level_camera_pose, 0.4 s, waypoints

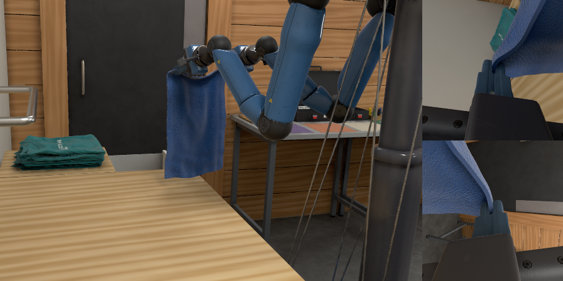R 59 153 1810, -58 41 70, -26 -91 32, 3. L -105 154 1674, -60 41 69, 27 91 -31, 3. Base. Camera 1384, 1 23 97, 100 -4 0
R515538702442541570474409532003 L474539668440541569527591469003 B500500500

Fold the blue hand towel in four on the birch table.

R514538700443542571475409533000 L473538667442542570526591467000
